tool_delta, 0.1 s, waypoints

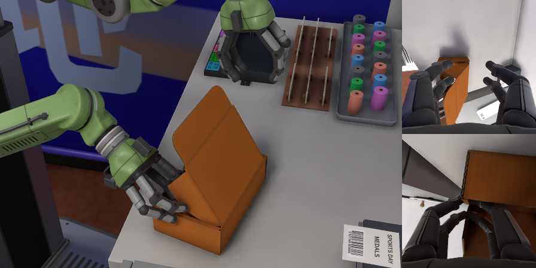R -44 729 685, 71 52 -47, 46 16 87, 3, tips 18 -13 146, 18 6 145, -18 2 144, -18 -10 145. L 101 577 889, 22 97 -12, 88 -25 -41, 60, tips 18 38 146, 18 -38 147, -18 -38 147, -18 38 147. Base. Camera 805, 0 63 77, 100 1 0

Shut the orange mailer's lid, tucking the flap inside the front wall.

R505501502500501500498t500530482i500461471m500465474r500539471 L487512496499499496499t500500500i500500500m500499500r500500500 B499499500
